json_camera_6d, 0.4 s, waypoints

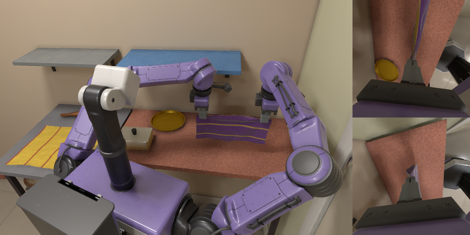R 329 5 901, 10 67 74, -18 74 -65, 2. L 105 -10 945, 10 67 74, -18 74 -65, 2. Base. Camera 1536, -6 -81 -59
{"right": {"position": [0.329, 0.005, 0.901], "rotation": [0.979, 0.071, -0.192, -0.180, 0.741, -0.647], "gripper": 0.002}, "left": {"position": [0.105, -0.010, 0.945], "rotation": [0.979, 0.069, -0.192, -0.180, 0.739, -0.649], "gripper": 0.002}, "base": [0.000, 0.000, 0.000]}

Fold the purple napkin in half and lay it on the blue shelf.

{"right": {"position": [0.326, -0.036, 0.871], "rotation": [0.979, 0.070, -0.193, -0.180, 0.741, -0.646], "gripper": 0.002}, "left": {"position": [0.101, -0.051, 0.916], "rotation": [0.979, 0.071, -0.191, -0.180, 0.739, -0.649], "gripper": 0.002}, "base": [0.000, 0.000, 0.000]}
